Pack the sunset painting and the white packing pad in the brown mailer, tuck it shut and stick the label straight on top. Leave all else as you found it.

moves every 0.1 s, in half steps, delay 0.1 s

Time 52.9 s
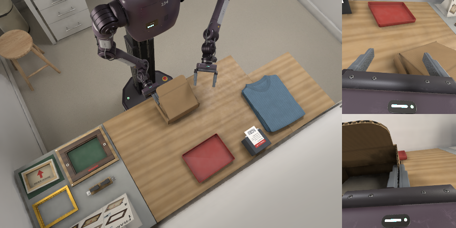C569 R493848397551494414414503449002e420789452 L559828415489553416402479499107e587748532

L479504453525526514500
L464512460525526514500
L449520465524524516500
L439528468523524513500
L436530471523526513500
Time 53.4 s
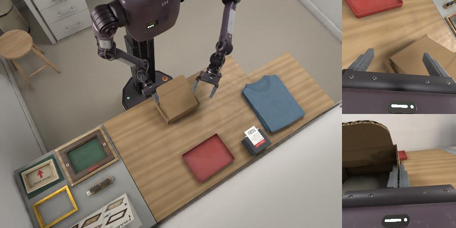C569 R493848397551494414414503449002e420789452 L552831403463567435408464515107e589757517

L434528472523526513500
L435532475523524513500
L438536476521522512500
L454548486514514508500
L468556499
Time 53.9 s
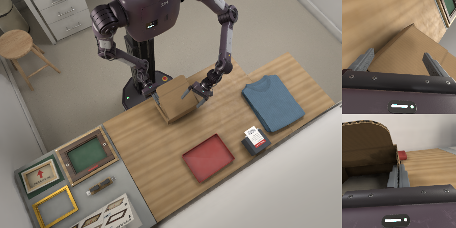C569 R493848397551494414414503449002e420789452 L535841394442571461419448527107e584768492

L483544504
R499498502499500497524 L493526506
R499498502 L497510503
hold
hold
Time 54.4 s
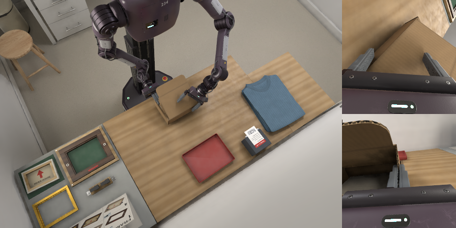C569 R493848397550494414414503449002e420789452 L531850394440571464420446527107e580771487

hold
hold
hold
hold
R496500505
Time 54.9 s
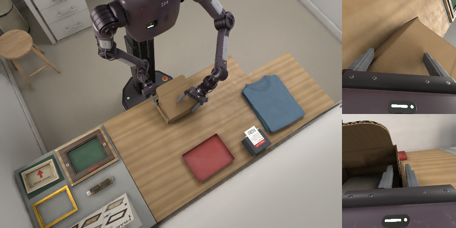C569 R493848397550493414414503449026e420789452 L531850394440571464420446527107e580771487

R486500520
R475500537502500501493e483490532
R466488545506496502500e441478531
R463474541512490507483e399468510
R465460525518484509500e373456474
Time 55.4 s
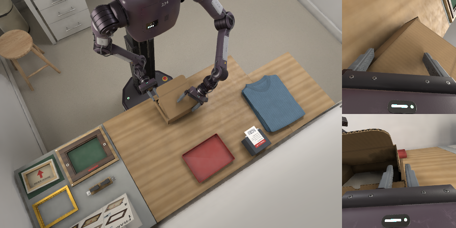C569 R487846405552497415415503448025e414786457 L531850394440571464420446527107e580771487

R471448514524480511481
R485448518525480512500
R501452524524480511500
R519456533524480511500
R531460542525480512500
